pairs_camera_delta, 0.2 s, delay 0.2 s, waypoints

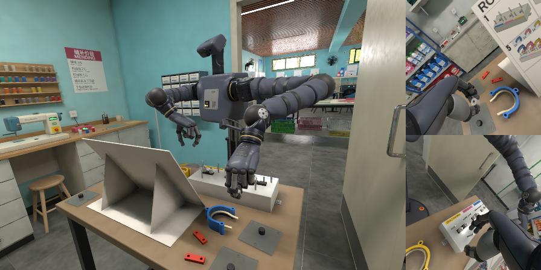R -59 33 776, 6 97 24, 98 -2 -18, 34, tips 15 22 125, 24 72 126, 6 71 125, -10 40 66, -21 39 60. L 97 158 523, 6 97 25, 58 -24 78, 9, tips 14 -35 124, 24 -58 125, 6 -59 125, -10 -42 56, -22 -42 51. Base. Camera 415, -7 -97 -25

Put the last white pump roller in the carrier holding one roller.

R: position x=+0 y=+0 z=+1 rotation rx=-0.3 ry=+0.0 rz=+0.1 grip=-1 thumb thumb_x=+0 thumb_y=+0 thumb_z=+0 index index_x=+0 index_y=+0 index_z=+0 middle middle_x=+0 middle_y=+0 middle_z=+0 ring ring_x=+0 ring_y=+0 ring_z=+0 little little_x=+0 little_y=+0 little_z=+0 | L: position x=+90 y=-42 z=+95 rotation rx=-1.5 ry=-24.3 rz=-6.5 grip=-9 thumb thumb_x=+3 thumb_y=-13 thumb_z=-4 index index_x=-2 index_y=+7 index_z=-3 middle middle_x=+0 middle_y=+5 middle_z=-2 ring ring_x=+0 ring_y=+0 ring_z=+0 little little_x=+0 little_y=+0 little_z=+0 | base forward=+0 left=+0 turn_left=+0.0
